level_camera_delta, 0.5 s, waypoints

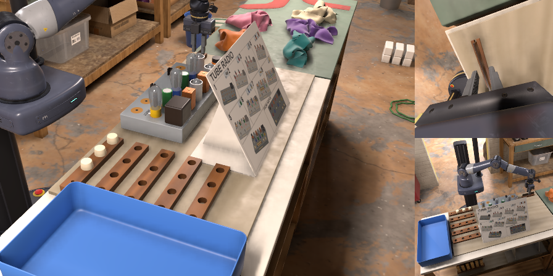R -7 679 1588, 0 100 0, 93 0 -36, 26. Base. Camera 750, 2 57 82, 100 -4 0

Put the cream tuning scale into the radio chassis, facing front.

R500518501
